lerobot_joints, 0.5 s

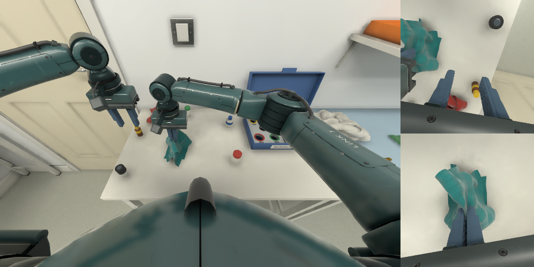R joints 80 -4 -84 72 80 -92 75, 443 102 89, -2 2 -100, -1 100 2, 3. L joints 97 55 -89 110 96 -95 55, 432 236 183, 0 0 -100, 0 100 0, 40. Torso joints 343. Base. Head 0 48. Camera 108 0 489, 67 0 -74, 0 -100 0
{"right_j1.pos": 80.0, "right_j2.pos": -4.1, "right_j3.pos": -84.5, "right_j4.pos": 72.5, "right_j5.pos": 79.8, "right_j6.pos": -92.2, "right_j7.pos": 75.5, "right_grip.pos": 2, "left_j1.pos": 97.1, "left_j2.pos": 54.7, "left_j3.pos": -88.9, "left_j4.pos": 109.5, "left_j5.pos": 96.1, "left_j6.pos": -94.8, "left_j7.pos": 54.9, "left_grip.pos": 37, "t1.pos": 342.8, "forward.pos": 0.0, "left.pos": 0.0, "turn_left.pos": 0.0, "pan.pos": 0.0, "tilt.pos": 48.0}

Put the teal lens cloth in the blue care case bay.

{"right_j1.pos": 84.1, "right_j2.pos": -0.4, "right_j3.pos": -80.2, "right_j4.pos": 76.8, "right_j5.pos": 83.0, "right_j6.pos": -97.6, "right_j7.pos": 75.9, "right_grip.pos": 0, "left_j1.pos": 97.1, "left_j2.pos": 54.7, "left_j3.pos": -88.9, "left_j4.pos": 109.5, "left_j5.pos": 96.0, "left_j6.pos": -94.8, "left_j7.pos": 54.8, "left_grip.pos": 37, "t1.pos": 342.8, "forward.pos": -0.1, "left.pos": 0.0, "turn_left.pos": 0.0, "pan.pos": -0.1, "tilt.pos": 47.9}
